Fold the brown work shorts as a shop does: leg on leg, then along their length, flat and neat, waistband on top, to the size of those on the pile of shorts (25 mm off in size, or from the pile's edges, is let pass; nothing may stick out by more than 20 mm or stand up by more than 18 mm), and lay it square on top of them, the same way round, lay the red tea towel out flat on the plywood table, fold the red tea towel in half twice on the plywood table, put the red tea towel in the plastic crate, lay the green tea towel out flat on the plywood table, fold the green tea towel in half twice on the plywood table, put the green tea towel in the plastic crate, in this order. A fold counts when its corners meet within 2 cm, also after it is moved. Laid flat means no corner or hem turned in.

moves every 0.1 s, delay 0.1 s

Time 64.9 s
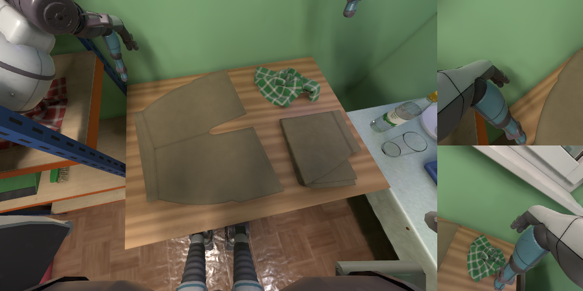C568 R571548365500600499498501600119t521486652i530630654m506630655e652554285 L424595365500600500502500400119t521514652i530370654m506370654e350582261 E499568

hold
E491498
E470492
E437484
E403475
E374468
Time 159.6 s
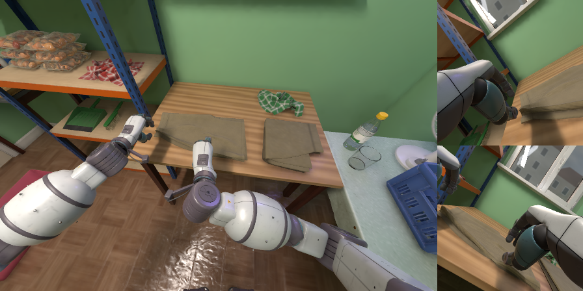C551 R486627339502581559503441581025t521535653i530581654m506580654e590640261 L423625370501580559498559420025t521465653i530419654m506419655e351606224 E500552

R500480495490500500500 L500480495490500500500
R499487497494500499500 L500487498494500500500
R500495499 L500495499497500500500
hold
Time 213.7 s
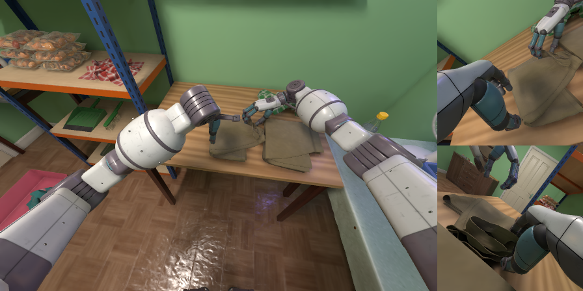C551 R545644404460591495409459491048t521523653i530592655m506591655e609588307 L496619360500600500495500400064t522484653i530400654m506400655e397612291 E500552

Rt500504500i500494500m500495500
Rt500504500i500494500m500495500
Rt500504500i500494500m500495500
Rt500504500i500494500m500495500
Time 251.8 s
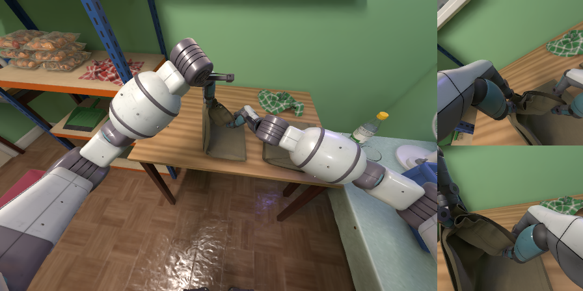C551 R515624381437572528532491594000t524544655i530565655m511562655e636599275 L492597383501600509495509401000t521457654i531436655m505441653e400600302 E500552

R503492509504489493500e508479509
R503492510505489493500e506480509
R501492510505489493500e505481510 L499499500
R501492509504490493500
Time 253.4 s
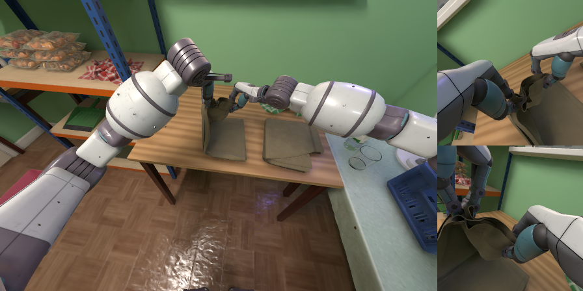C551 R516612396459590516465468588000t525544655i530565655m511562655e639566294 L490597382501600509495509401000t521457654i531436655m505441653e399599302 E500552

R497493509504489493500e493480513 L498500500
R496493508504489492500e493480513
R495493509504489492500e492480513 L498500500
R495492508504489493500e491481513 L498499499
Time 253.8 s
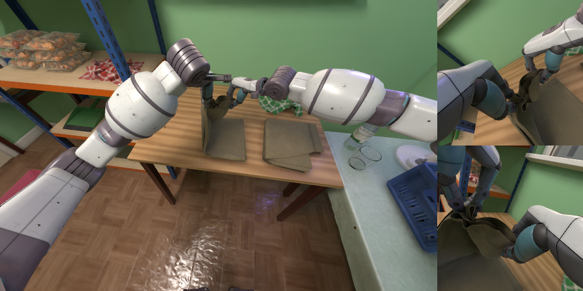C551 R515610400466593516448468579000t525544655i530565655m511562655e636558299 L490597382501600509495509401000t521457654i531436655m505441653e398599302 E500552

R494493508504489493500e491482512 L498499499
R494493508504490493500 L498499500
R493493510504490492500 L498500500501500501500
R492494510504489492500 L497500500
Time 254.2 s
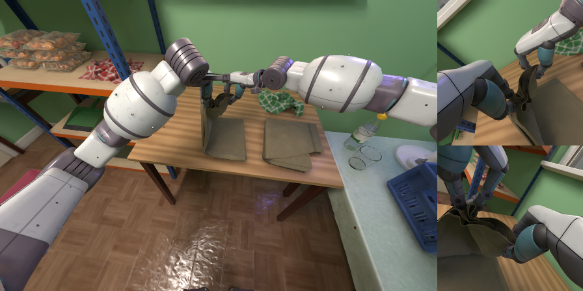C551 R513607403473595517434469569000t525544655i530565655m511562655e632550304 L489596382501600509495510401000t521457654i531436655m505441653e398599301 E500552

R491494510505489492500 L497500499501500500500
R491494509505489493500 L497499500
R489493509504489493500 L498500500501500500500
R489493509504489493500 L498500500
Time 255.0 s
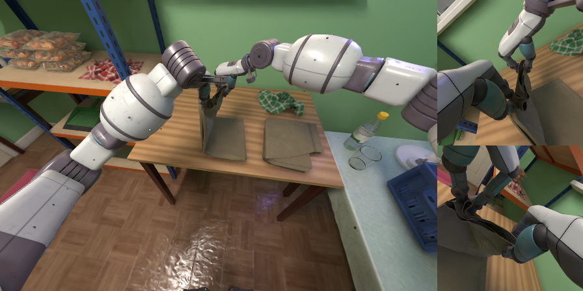C551 R505602411488597522412479542000t525544655i530565655m511561655e619546314 L487597382500599512495512401000t521457654i531436655m505441653e395599300 E500552

R486493506504489493500e481492512 L497499500
R485493506504490493500 L497500499501500500500
R484494506504490492500 L497500499
R482492506504490493500 L496499500502501500500
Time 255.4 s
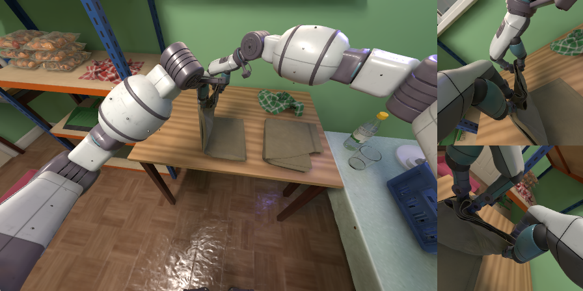C551 R499600414494596527405486527000t525544655i530565655m511561655e611544319 L486597382501599513495513401000t521457654i531436655m505441653e394599299 E500552

R480491505504491493500 L495499500
R479493505504491494500 L495500499501500500500
R478492505504492494500 L496500499501500500500
R480493505503493495500e477492510 L497500500501500500500
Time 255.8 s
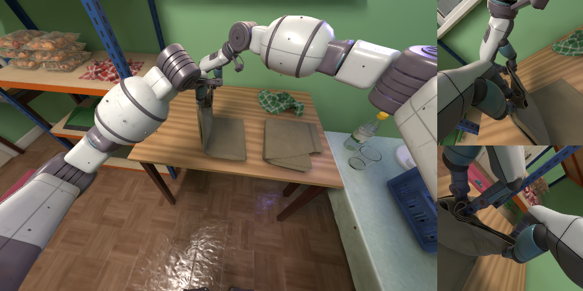C551 R491597416499595532401494513000t525544655i530565655m511561655e602542323 L484597382501599515495515401000t522457654i531436655m505441653e392600298 E500552

R484494504503494496500e483491507 L497500500501500500500
R489496503502496497500e487494505 L498500499
R494498501501498498500
hold
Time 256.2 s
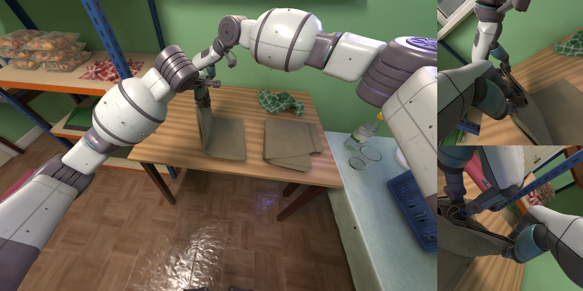C551 R485595417502594535400499506000t525544655i530565655m511561655e595539326 L483597383501599517495517402000t522456654i531436655m505441653e391600297 E500552

hold
hold
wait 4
R502493501 L501494498500501501500
R502486501501500500500 L502487498501501500500
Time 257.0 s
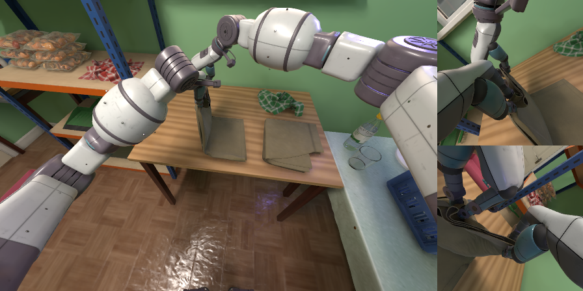C551 R484595417502594535400500505000t525544655i530565655m511561655e594539327 L483597383501599517495517402000t522456654i531436655m505441653e391600296 E500552

R503477500 L503478498502500500500
R504473499502500500500 L504474498502500500500
R505470500e505484498 L505471498503501500500
R506471500502500500500e505484498 L505471498502501500500
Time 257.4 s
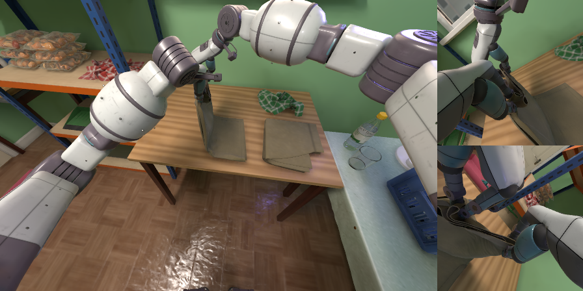C551 R485587417502593536400500505000t525544655i530565655m511561655e595536326 L483589383501598520495520402000t522456654i531436655m505441653e392598299 E500552

R506471499e505485498 L505471498502500500500
R506471499502500500500e505486498 L505471498502500500500
R506472499e507486496 L506472498503501500500
R506471499502500500500 L506470498503501500500e505485513
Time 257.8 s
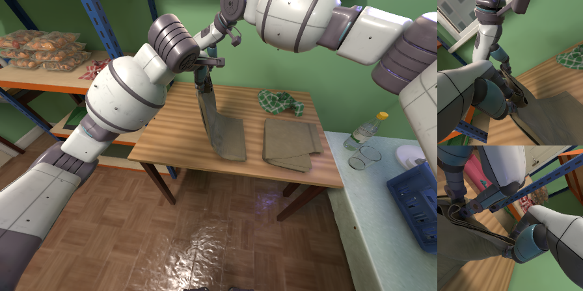C551 R487576417502592538400500505000t525544655i530565655m511561655e597530325 L485578382501597523495523403000t522456654i531436655m505441653e395593303 E500552

R507471499 L506471497502500500500e506484513
R507470499 L507470498502500500500
R508471498501501500500 L507472498502500501500
R508473499502501500500 L507473499502501501500
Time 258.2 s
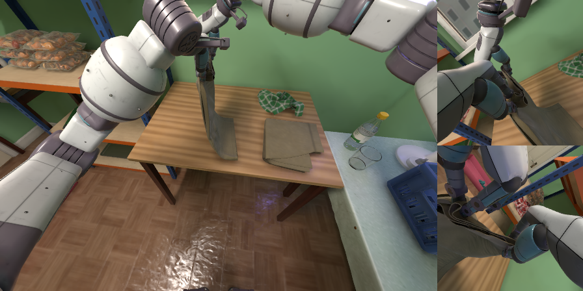C551 R490564416502592540400500505000t525544655i530565655m511561655e599524324 L488566382502596527495527404000t522456654i531436655m505441653e397587308 E500552

R508472499 L507472499502501500500
R508473498501501500500 L508472498502501500500
R509472498501501500500e507485494 L508472498502501500500
R510472498502501500500e506485495 L509472497502501500500
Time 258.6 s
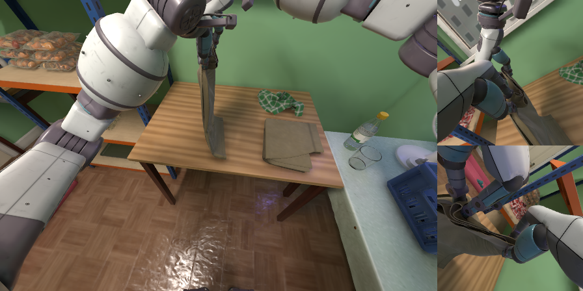C551 R493553416502591542400500506000t525544655i530565655m511561655e601519323 L491555382501595530494530405000t522456654i531436655m505441654e401582313 E500552

R510472498e505485495 L509472497502501500500
R510473498501500500500 L510472498502500500500
R511473499501500500500 L510474498502500500500
R511475499501501500500 L510475498502501500500
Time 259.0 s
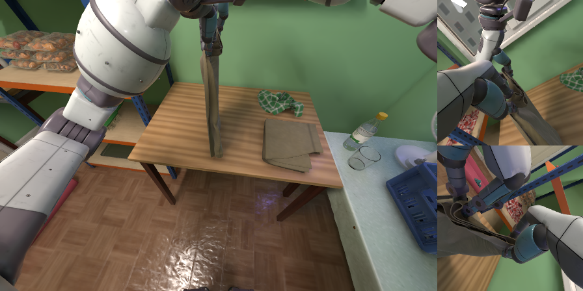C551 R497542416503590544400500507000t525544655i530565655m511561655e604514321 L494545382502595533493533406000t522456654i531436655m505441653e405576318 E500552

R512473499502501500500 L510473498502501500500
R512474498 L511473497502501500500
R512475497e505487494 L511474496502501500500e511482511
R511478498501501500500 L510478497502501500500e508484509
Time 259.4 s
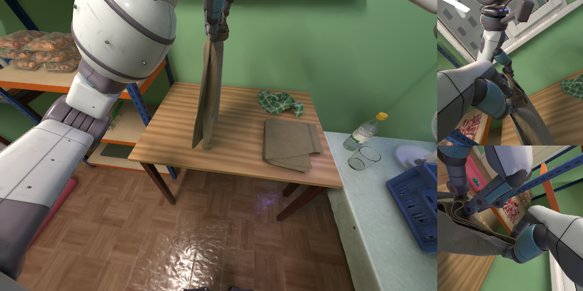C551 R502532415503589545400500508000t525544655i530565655m511561655e606511319 L499534381502594535492535407000t522456654i531436655m505441653e411569322 E500552

R508483499 L508483498e507487507
R505487500501500500500 L506486499501500499500
R503494500 L503493499
hold
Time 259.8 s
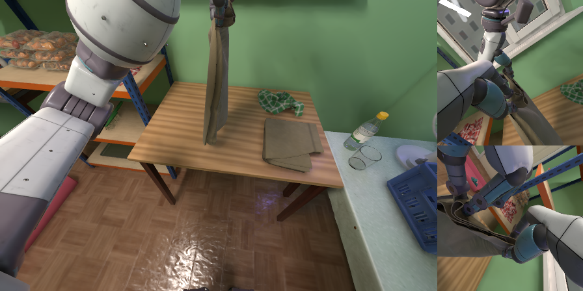C551 R505524414503589546400499508000t525544655i530565655m511561655e607506317 L502526380503593537492537407000t522456654i531436655m505441654e414563325 E500552

hold
hold
hold
hold
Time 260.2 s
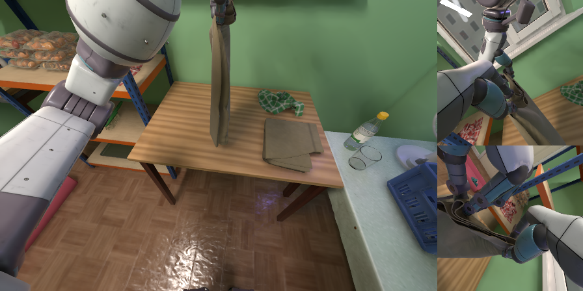C551 R505523414503589546400499508000t525544655i530565655m511561655e608506317 L502525380503593537492537407000t522456654i531436655m505441654e414562325 E500552

hold
hold
hold
hold
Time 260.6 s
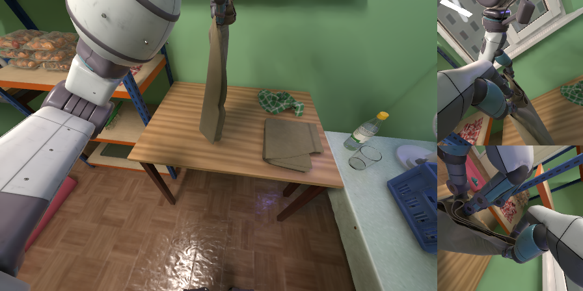C551 R505523414503589546400499508000t525544655i530565655m511561655e607506317 L502525380503593537492537407000t522456654i531436655m505441654e414562325 E500552

hold
hold
hold
hold
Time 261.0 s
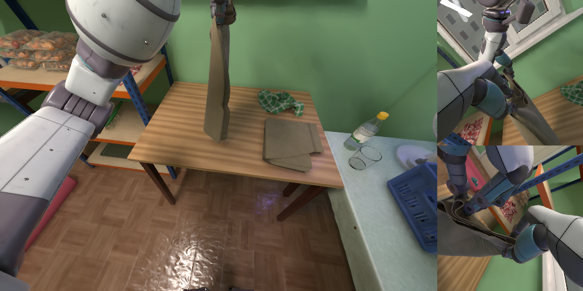C551 R505523414503589546400499508000t525544655i530565655m511561655e607506317 L502525380503593537492537407000t522456654i531436655m505441654e414562325 E500552

hold
hold
hold
hold
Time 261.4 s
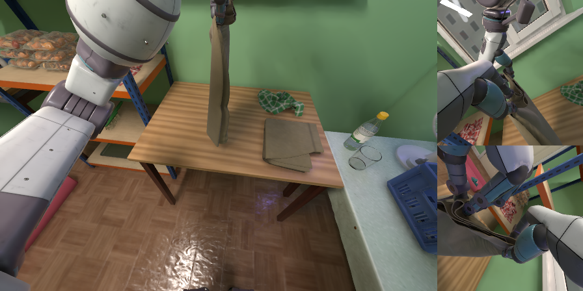C551 R505523414503589546400499508000t525544655i530565655m511561655e607506317 L502525380503593537492537407000t522456654i531436655m505441654e414562325 E500552

hold
hold
hold
hold
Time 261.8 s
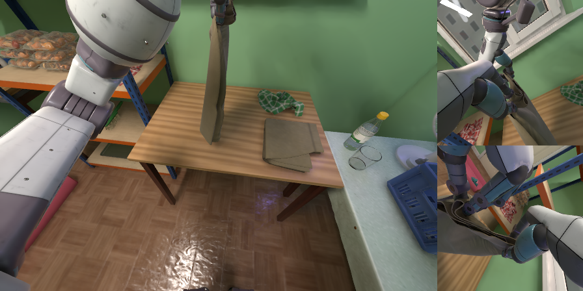C551 R505523414503589546400499508000t525544655i530565655m511561655e607506317 L502525380503593537492537407000t522456654i531436655m505441654e414562325 E500552

hold
hold
hold
hold
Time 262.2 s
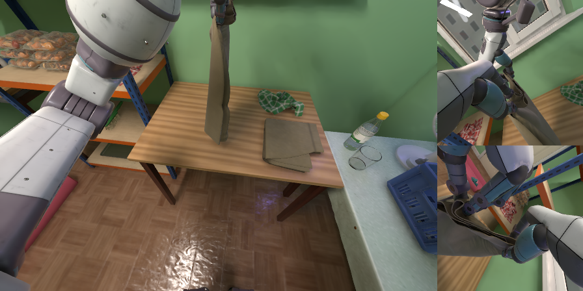C551 R505523414503589546400499508000t525544655i530565655m511561655e607506317 L502525380503593537492537407000t522456654i531436655m505441654e414562325 E500552

hold
hold
hold
hold
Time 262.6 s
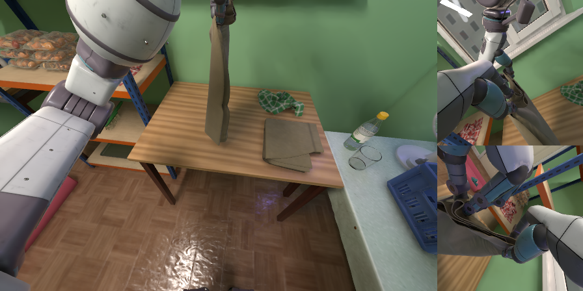C551 R505523414503589546400499508000t525544655i530565655m511561655e607506317 L502525380503593537492537407000t522456654i531436655m505441654e414562325 E500552

hold
hold
hold
hold
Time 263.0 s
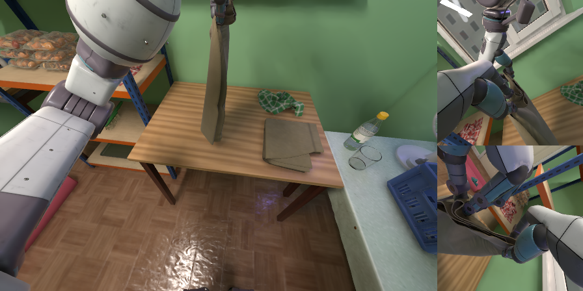C551 R505523414503589546400499508000t525544655i530565655m511561655e607506317 L502525380503593537492537407000t522456654i531436655m505441654e414562325 E500552

hold
hold
hold
hold
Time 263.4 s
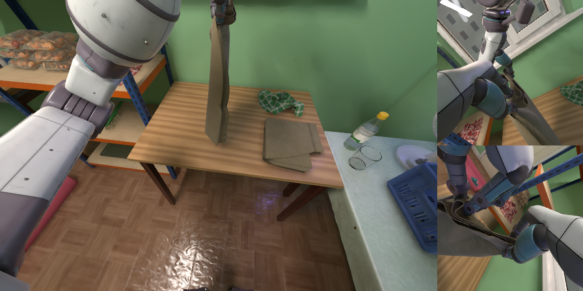C551 R505523414503589546400499508000t525544655i530565655m511561655e607506317 L502525380503593537492537407000t522456654i531436655m505441654e414562325 E500552

hold
hold
hold
hold
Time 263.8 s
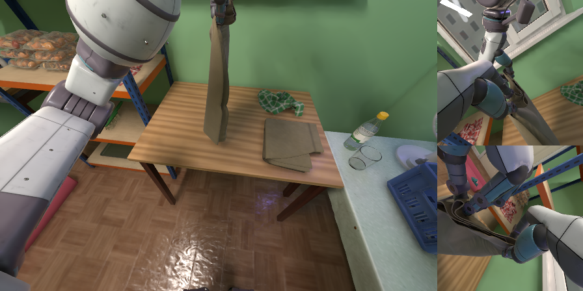C551 R505523414503589546400499508000t525544655i530565655m511561655e607506317 L502525380503593537492537407000t522456654i531436655m505441654e414562325 E500552

hold
hold
hold
hold
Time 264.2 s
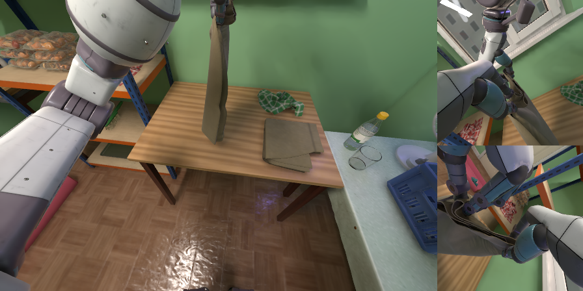C551 R505523414503589546400499508000t525544655i530565655m511561655e607506317 L502525380503593537492537407000t522456654i531436655m505441654e414562325 E500552

hold
hold
hold
hold
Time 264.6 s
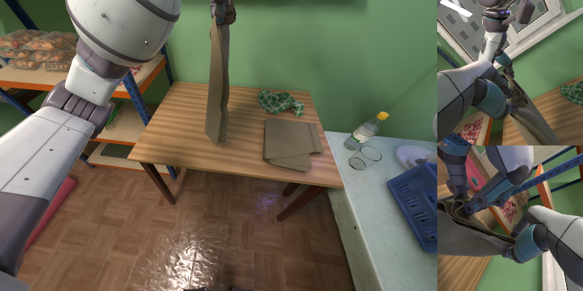C551 R505523414503589546400499508000t525544655i530565655m511561655e607506317 L502525380503593537492537407000t522456654i531436655m505441654e414562325 E500552

hold
hold
hold
hold
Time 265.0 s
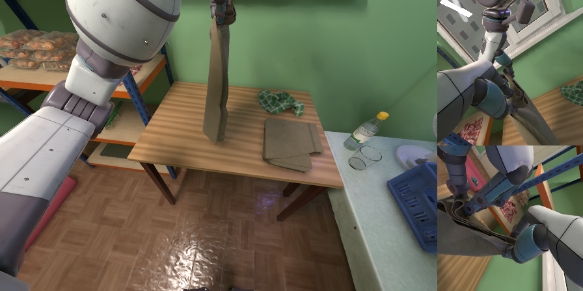C551 R505523414503589546400499508000t525544655i530565655m511561655e607506317 L502525380503593537492537407000t522456654i531436655m505441654e414562325 E500552

hold
hold
hold
hold
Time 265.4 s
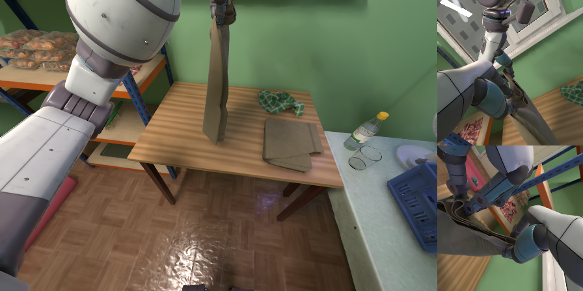C551 R505523414503589546400499508000t525544655i530565655m511561655e607506317 L502525380503593537492537407000t522456654i531436655m505441654e414562325 E500552

hold
hold
hold
B500499499
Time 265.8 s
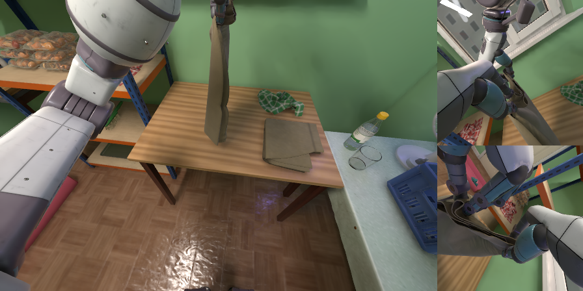C551 R505523414503589546400499508000t525544655i530565655m511561655e607506317 L502525380503593537492537407000t522456654i531436655m505441654e414562325 E500552

B501494494
B503486486
B505477478
B506471472
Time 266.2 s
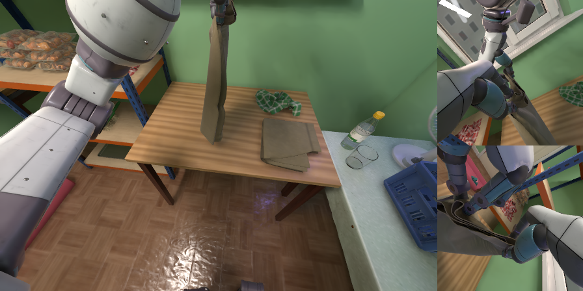C551 R505523414504588547400500508000t525544655i530565655m511561655e609506317 L502525380504593537492537408000t522456654i531436655m505441653e416562325 E500552

B506467468
B507466467
B507466468
B506469471
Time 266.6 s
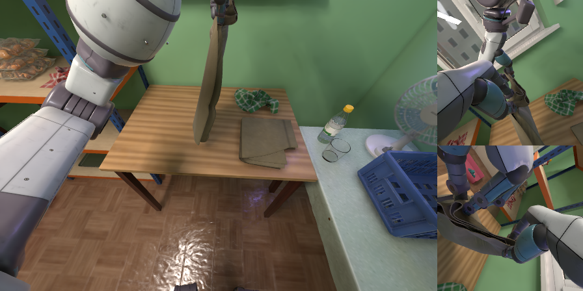C551 R505523414503589546400499508000t525544655i530565655m511561655e607506317 L502526380503593537492537407000t522456654i531436655m505441653e414562325 E500552

B505474475
B504482481
B502490489
L495499499
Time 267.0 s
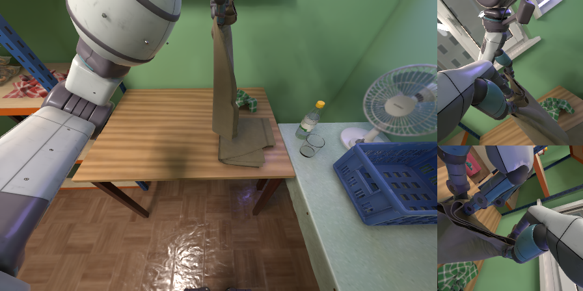C551 R505523414503589546400499508000t525544655i530565655m511561655e606506317 L502525380503593537492537407000t522456654i531436655m505441653e413562325 E500552

hold
hold
hold
R503500501
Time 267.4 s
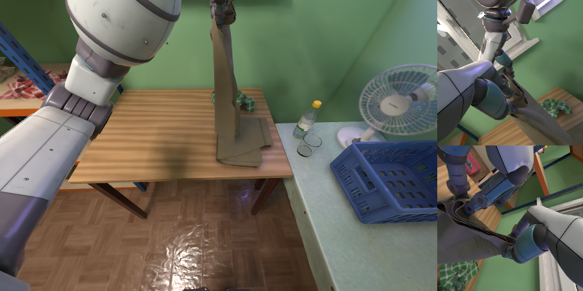C551 R505523414503588546400500508000t525544655i530565655m511561655e608506317 L502525380503593537492537407000t522456654i531436655m505441653e415562325 E500552

hold
hold
hold
hold
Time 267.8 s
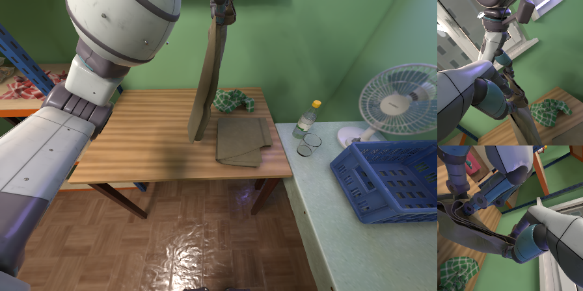C551 R505523414503589546400499508000t525544655i530565655m511561655e607506317 L502525380503593537492537407000t522456654i531436655m505441653e414562325 E500552

hold
hold
hold
R505500499 L505499499
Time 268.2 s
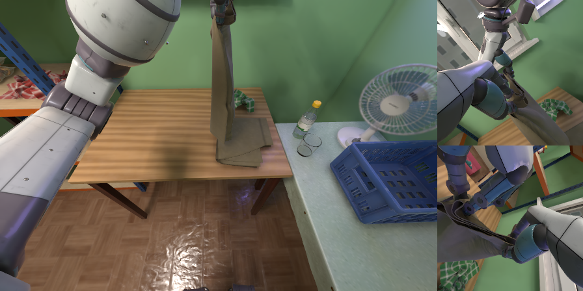C551 R505523414503589546400499508000t525544655i530565655m511561655e607506317 L502525380503593537492537407000t522456654i531436655m505441653e414562325 E500552

R510499498 L510499498500499500500
R516499498500499500500 L517499497
R521499497 L522500497
R522500497500499500500 L525500497501499500500
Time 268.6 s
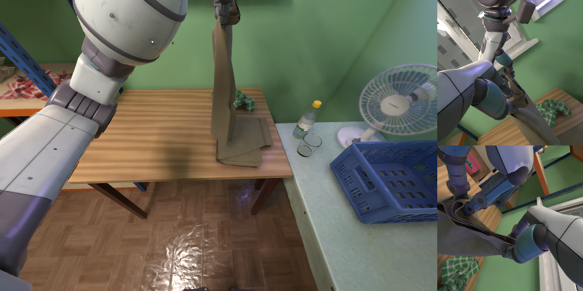C551 R509523414503588546400500508000t525544655i530565655m511561655e610507316 L506525379503593537493537407000t522456654i531436655m505441653e418562326 E500552

R522500497500499500500 L524500497
R521500498500498500500e514502492 L523499497501499500500e518492505
R521500497 L523499497e511485505
R522500497500499500500 L523498497500499500500e506477505
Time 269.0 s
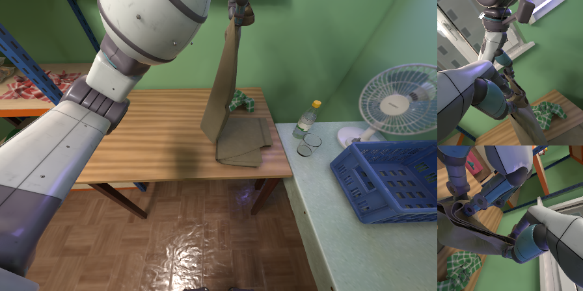C551 R517523413502588547400499506000t525544655i530565655m511561655e616509313 L515526378502593538494538408000t522456654i531436655m505441653e425560328 E500552

R522500497500499500500 L523499497500499500500e504474505
R522500497 L523499497501499500500e504473505
R521500497500499500500 L523500496501499500500e505474504
R521500497500498499500 L523499497e506473504
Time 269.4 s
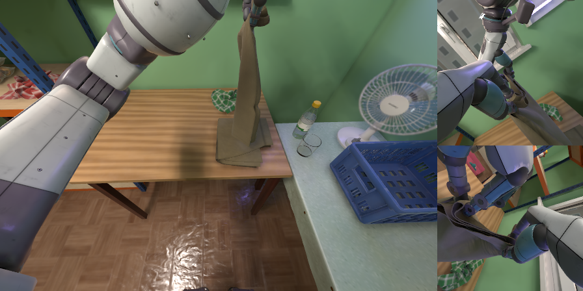C551 R526523412501588547400499504000t525544655i530565655m511561655e621510310 L525525378501592539496539408000t522456654i531436655m505441653e428550330 E500552

R521498497 L523498497500499500500e507472503
R521501497 L523499497e508473503
R522498498500499500500 L523497497500499499500e509471502
R522501497 L523500496500499499500e509473501
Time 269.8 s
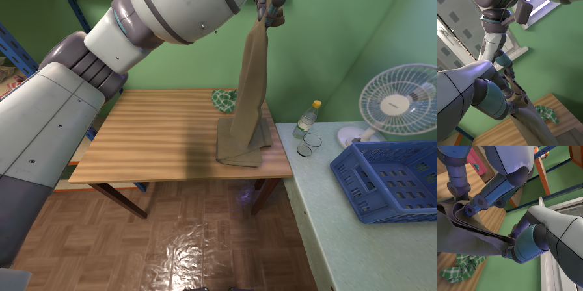C551 R535523410501588547400500503000t525544655i530565655m511561655e626511306 L534525376500592539497539408000t522456654i531436655m505441653e431539331 E500552

R522499497500499500500 L523499497e510470500
R521499497500499500500 L523499497501499500500e511472500
R521501497500499500500 L522499496e513472499
R522499497500499500500 L523498497e514473499
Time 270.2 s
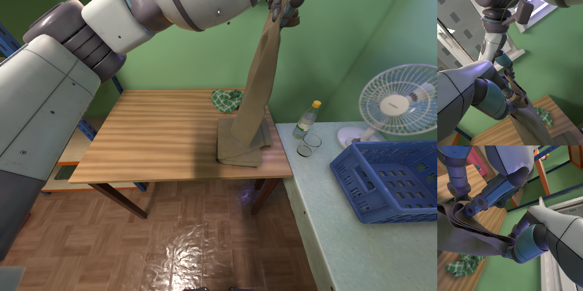C551 R544523409500588547400500501000t525544655i530565655m511561655e631513303 L544526376500592540499540408000t522456654i531436655m505441653e435528332 E500552

R522498497500499500500 L523497497500499499500e514469497
R521502497500498500500 L523501496500499500500e517472497
R521496498 L523495497501499500500e515467496
R520505496499499499500 L521503496500499500500e515476496
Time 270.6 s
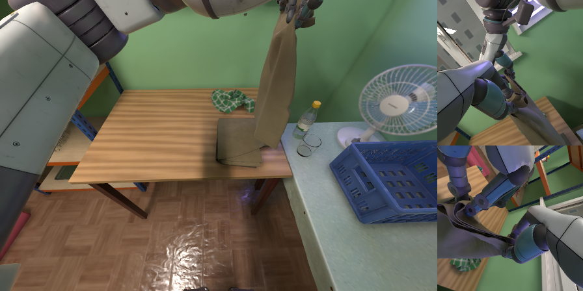C551 R553523409499588548400499499000t525544655i530565655m511561655e635514299 L553525375499591540501540409000t522456654i531436655m505441653e441516331 E500552

R518498498 L519496498e513472494
R514498498 L514497498e510475494
R509504498 L510502498500500500500e507485496
R505500500500499500500 Le504493498
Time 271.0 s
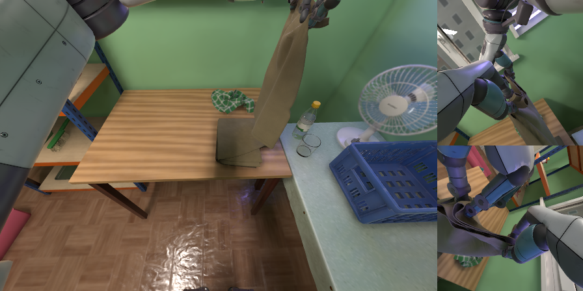C551 R560524408499588547400500498000t525544655i530565655m511561655e638515297 L561526374499591540502540409000t522456654i531436655m505441653e447505329 E500552

L502497500
hold
hold
hold
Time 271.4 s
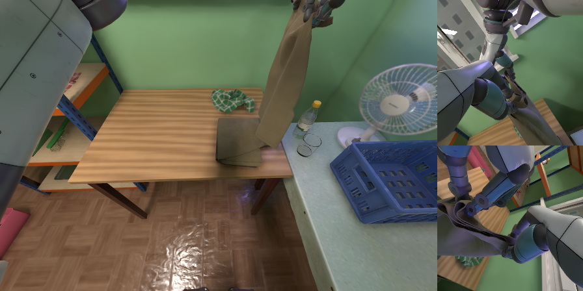C551 R561523407499588547400500497000t525544655i530565655m511561655e638515297 L562525373499591541502541409000t522456654i531436655m505441653e448503328 E500552

hold
hold
hold
hold
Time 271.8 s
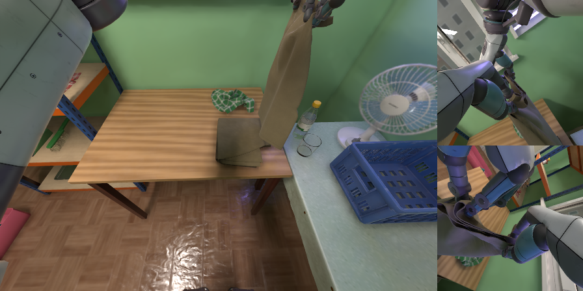C551 R561523407499588547400500498000t525544655i530565655m511561655e638515297 L562525373499591541502541409000t522456654i531436655m505441653e448503328 E500552

hold
hold
hold
hold
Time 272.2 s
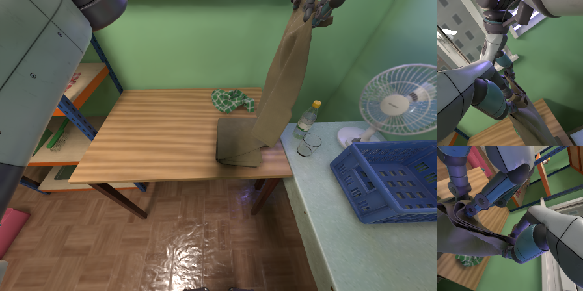C551 R561523407499588547400500498000t525544655i530565655m511561655e638515297 L562525373499591541502541409000t522456654i531436655m505441653e448503328 E500552

hold
hold
hold
hold
